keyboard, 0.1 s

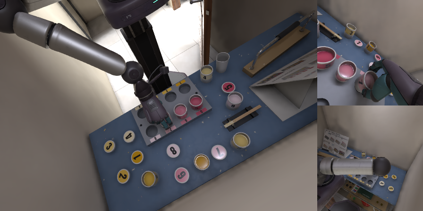R -130 604 223, 0 100 0, 44 0 -90, 47, tips 15 14 124, 24 76 125, 6 77 125, -10 43 56, -22 42 51. Base. Camera 697, -23 88 41, 97 25 0

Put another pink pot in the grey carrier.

> f2 x15 thumb -1 0 1
